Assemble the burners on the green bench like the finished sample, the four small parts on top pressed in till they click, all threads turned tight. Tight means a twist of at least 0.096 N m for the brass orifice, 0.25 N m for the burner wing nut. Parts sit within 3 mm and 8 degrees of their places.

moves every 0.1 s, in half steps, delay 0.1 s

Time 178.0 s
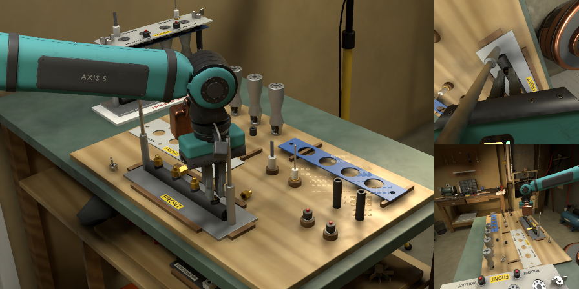C529 R491674517499600500405499469010

hold
hold
hold
R498498501502498499512
hold
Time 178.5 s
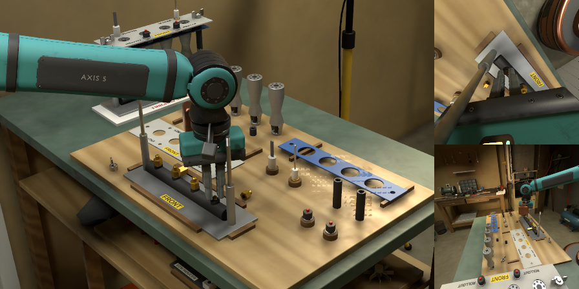C529 R491674517499600500402499481010

hold
hold
R500496500
R501482502497504499500
R505466504494510499500
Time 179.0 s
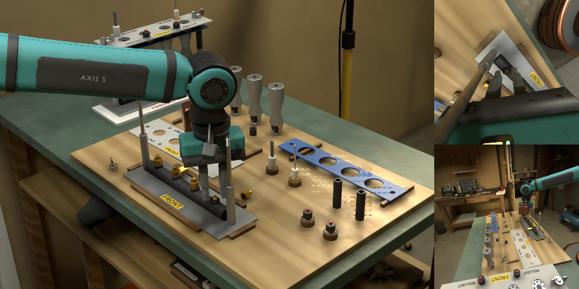C529 R491674517500600501402500480022

R516458514486530499500
R528462523477552500510
R541474533468572501500
R547484539464582506500
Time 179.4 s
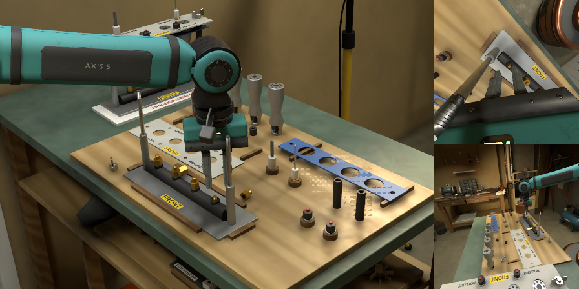C529 R494668519499600493400499496032

R547496542463586509500
R543508544464586515500
R537526541468578517500
R529542536474566516500
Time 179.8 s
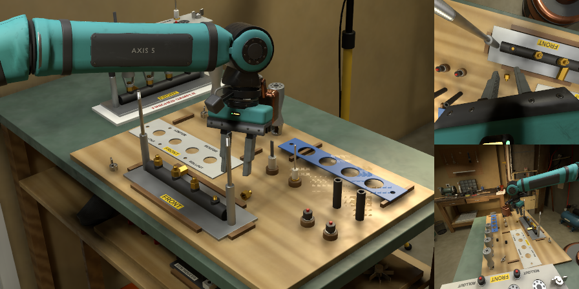C529 R503667526486596475411499546032

R519548523484542512500
R507544512493522507500
R499528503
R497514499
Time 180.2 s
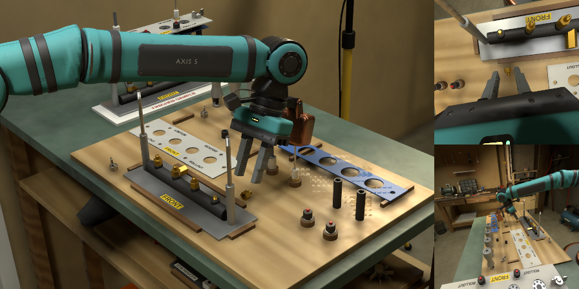C529 R507675531470591470430500571032

hold
hold
hold
R498512501
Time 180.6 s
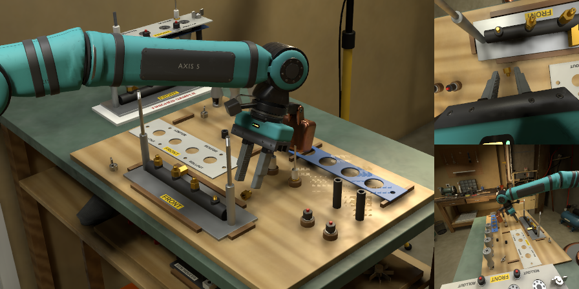C529 R507677531469591471430499572032

R497526499
R497534499
R497528499
R498516501
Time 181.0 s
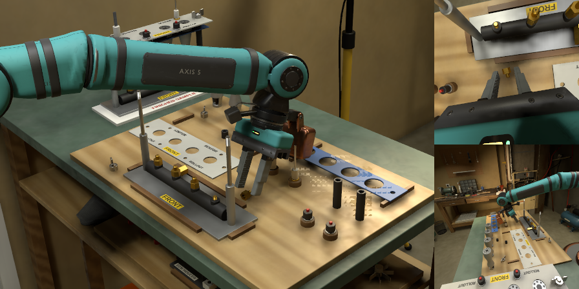C529 R507682531469591471430499571032

R498506501
hold
R497498499499500498468
hold
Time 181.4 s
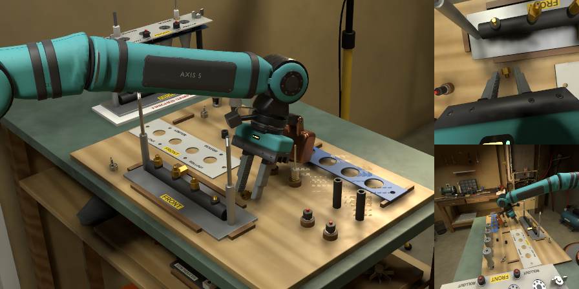C529 R507683531469591471430499571032

hold
hold
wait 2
R497474499
R497448499
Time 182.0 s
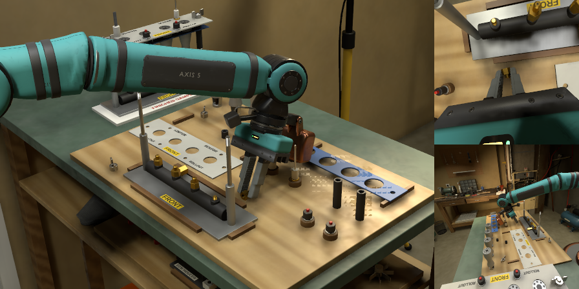C529 R507683531470591470430500571017

R498408497503500498500
R498382492506500494500
R497364480513500487500
R496362470520500479500
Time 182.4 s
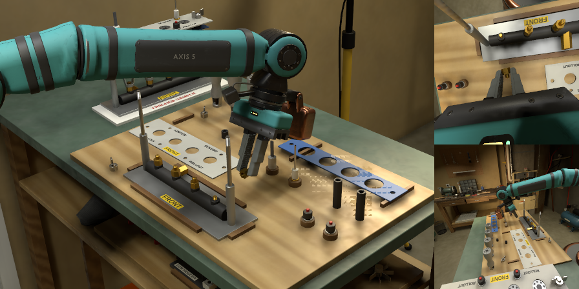C529 R507667530472592472430500571017

R493370455532502468500
R492380441540504459500
R492394430549504449500
R492410423553504442500
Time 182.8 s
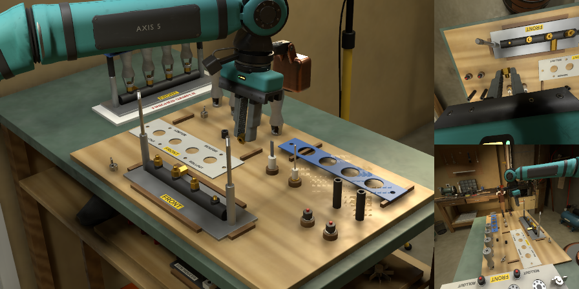C529 R506645522490599492431499572017

R493430415559504436500
R491450412561504432500
R491478409560504430500
R490504410559504431500
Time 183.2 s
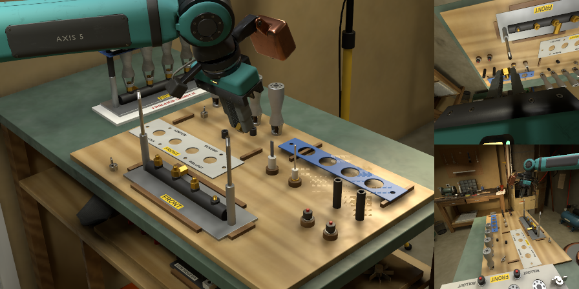C529 R505633507528592528432499573017

R491540416556504438500
R490568422550506444500
R491596433540506454500
R492614444531506462500
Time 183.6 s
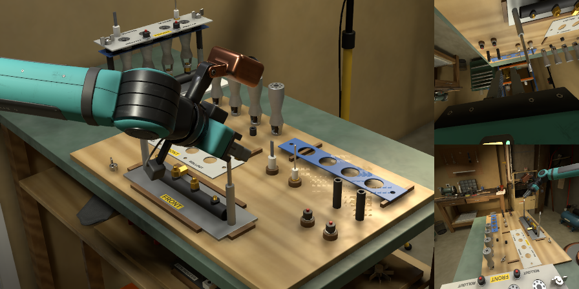C529 R504641493558562553433499574017

R493630462521504473500
R494636475515502482500
R494628487
R496614493502500496500
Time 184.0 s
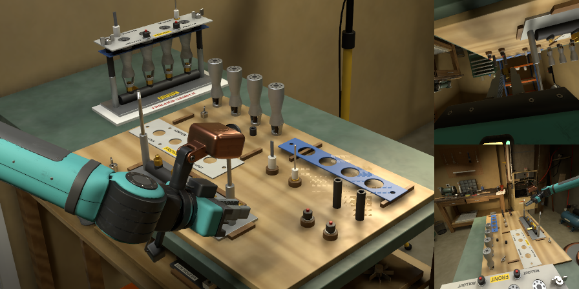C529 R503664486568544559435500576017

R497586499
R498562501
R497532502
R498516501
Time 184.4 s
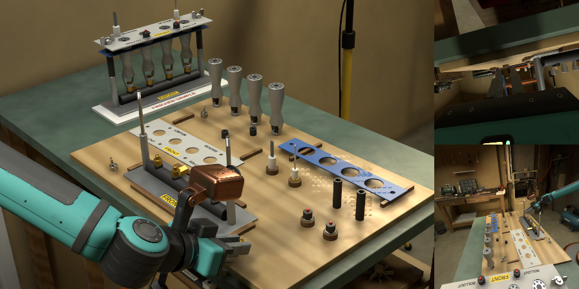C529 R503678485569543559435500576017

hold
hold
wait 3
R497496502
hold
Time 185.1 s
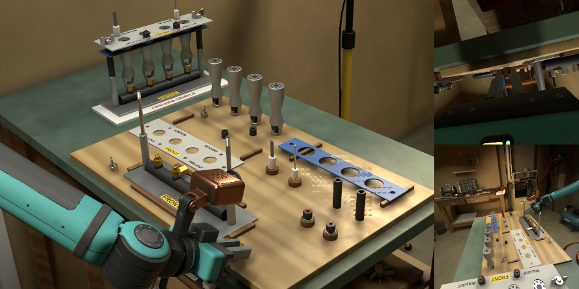C529 R503681485568543559435500576017

hold
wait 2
R498500501
R498504501
R498506501
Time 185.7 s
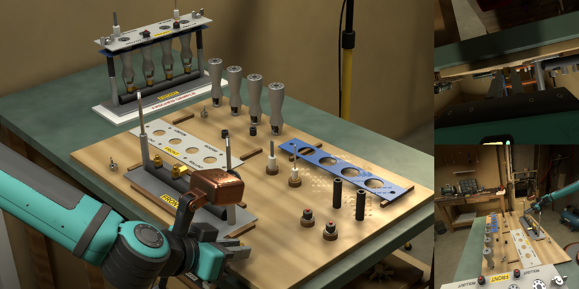C529 R503680486568543559435500576017

R497508502
hold
hold
hold
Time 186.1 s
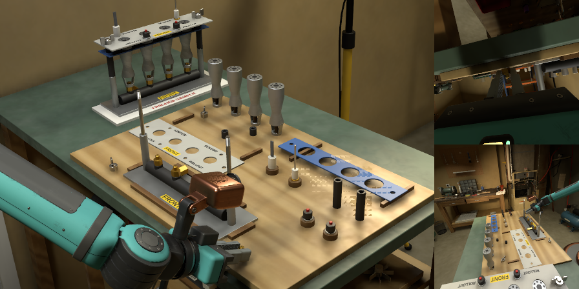C529 R503682486569543559435500576017

R497500499500500500515
hold
hold
hold
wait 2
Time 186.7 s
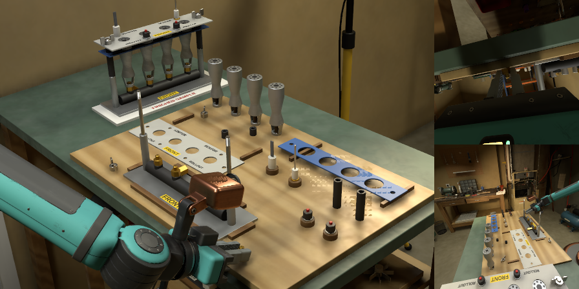C529 R503682486569542559435500576017

hold
R498496501
R498488501
R498466501
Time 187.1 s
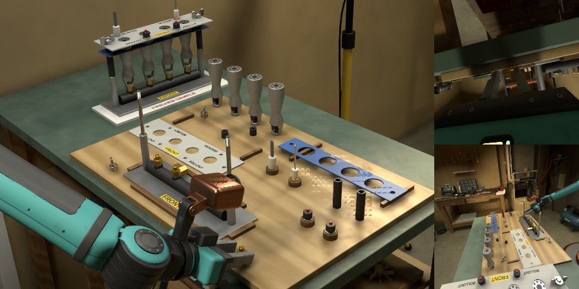C529 R503682486569543559435500576032

R496446505496490505500
R494434509483468515500
R493434511471444525500
R490436511456426532500
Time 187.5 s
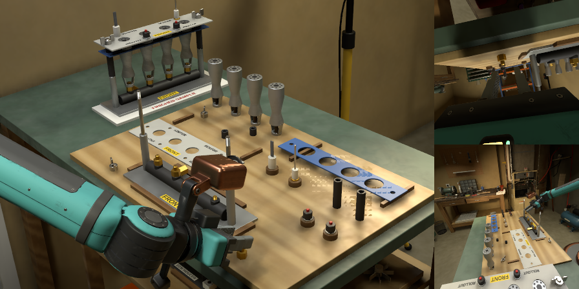C529 R502674487560549563427500568032

R487440506446416531500
R487442501438410526500
R489446497436410518500
R492450495435408509500
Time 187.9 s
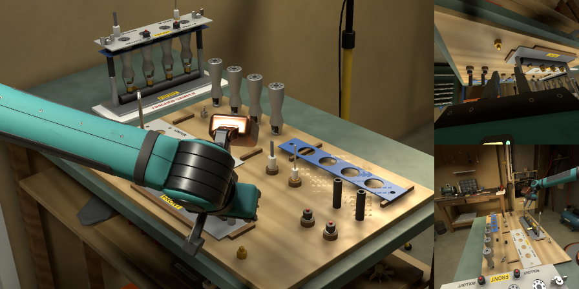C529 R501663488516577561403501524032

R496456493434408500500
R500464493435408490500
R505480492438412484500
R509504495444418478500
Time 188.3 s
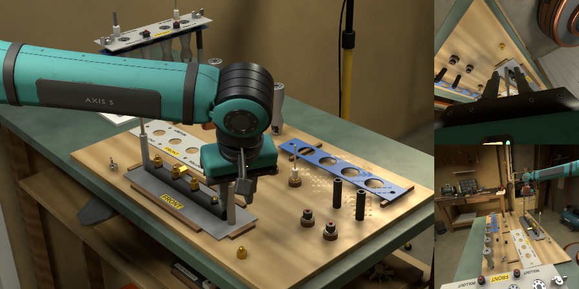C529 R500657486493594532403501476032

R509536495456434478500
R506572499473456483500
R502594499488478491500
R500588500
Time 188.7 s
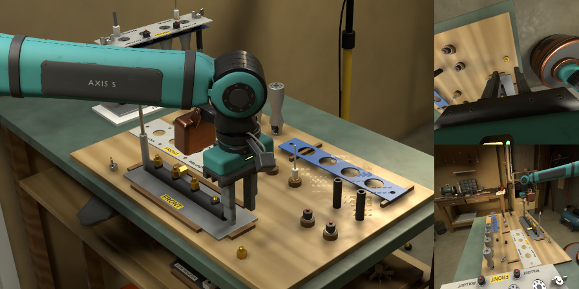C529 R502664485499600501423500436032

R498562501499498498500
R497532502
R497512502
hold
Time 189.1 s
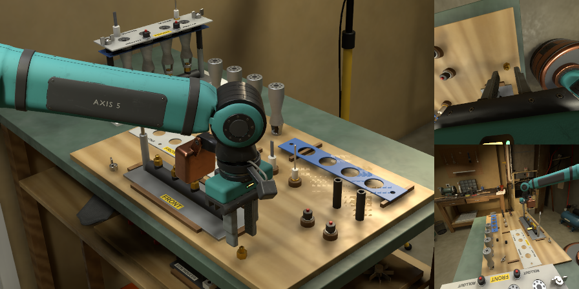C529 R502675485500600500425500434032

hold
hold
R497510499500504500500
R497524499500508500500
R497532499
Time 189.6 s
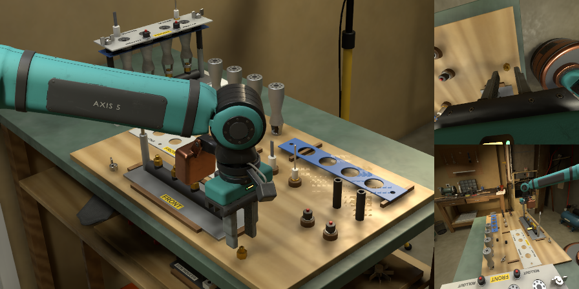C529 R502677485500600500424500435032

R498530501
R498524501
R497520502
hold
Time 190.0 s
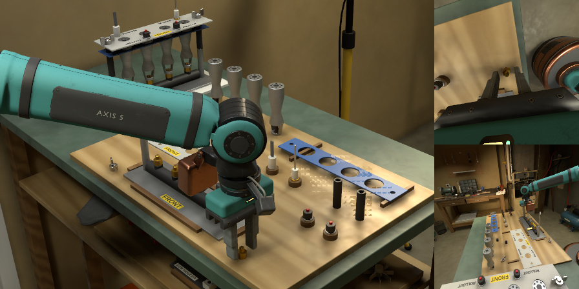C529 R502683485500600500422500437032

hold
R497498499
R497498499500500500478
hold
hold
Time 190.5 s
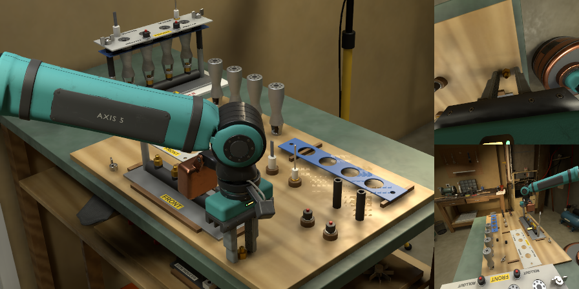C529 R502684485500600500422500437032

R498496501
hold
R498496501499500498494
hold
hold
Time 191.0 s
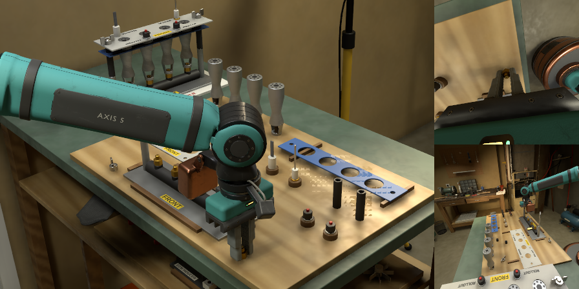C529 R502684485500600500422500437015

R498474501500500500500
R498446501
R498404501
R497374502
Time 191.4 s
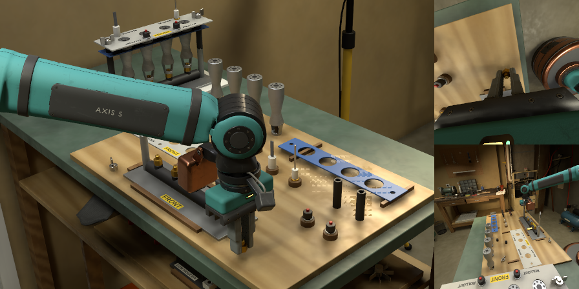C529 R502678485500600500422500437015

R495354508500496500500
R492350517500488500500
R485356537500474500500
R477364559500460500500
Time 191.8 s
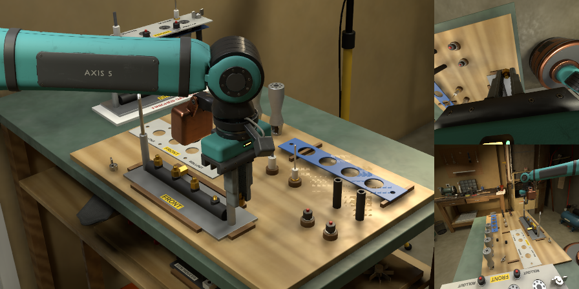C529 R502654487500600500425500434015

R470378582500444500500
R464398595500434500500
R461436601500428500500
R463478600500430500500
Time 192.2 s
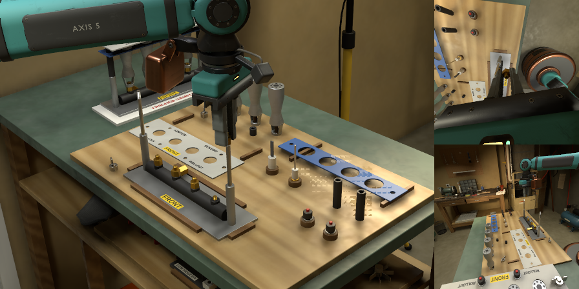C529 R497633501500600500452500412015

R470536584500442500500
R477584566500456500500
R485624540501472502500
R489638521501484502500
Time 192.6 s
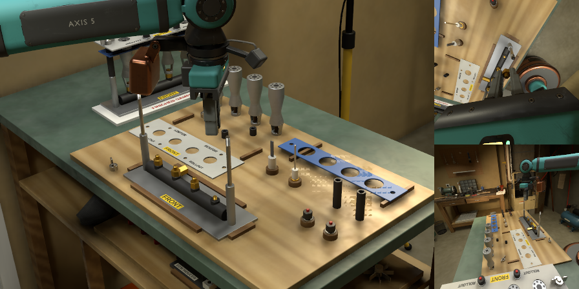C529 R492638514500600500481500402015

R494634509
R497616502
R497586499
R497558499
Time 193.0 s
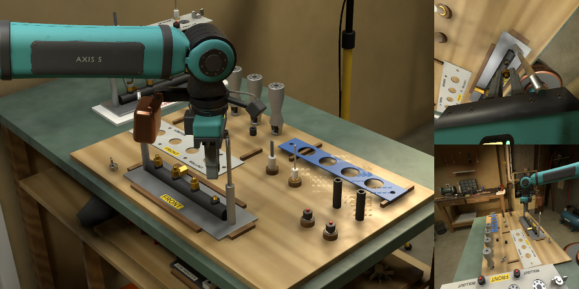C529 R491662517499600500489500401015

R497530499
R497514499
hold
hold
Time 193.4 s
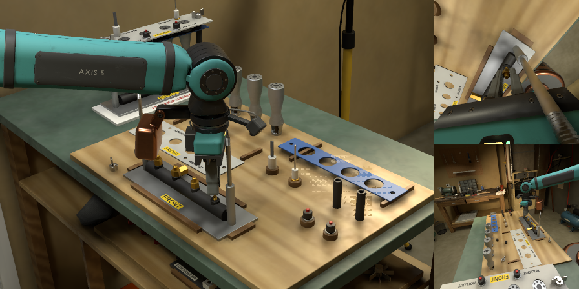C529 R491670517499600500488500401015

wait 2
R498500501
R500502500
R500506500
R499510498
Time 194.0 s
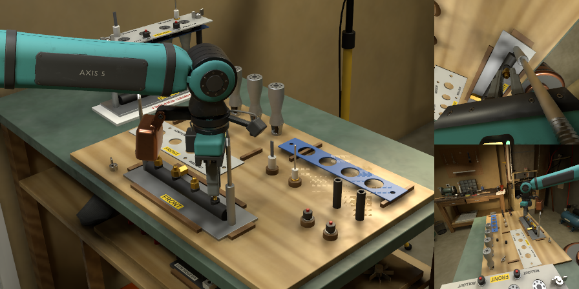C529 R491671517500600500488500401015

R497512499
R497510499
R498506501
hold
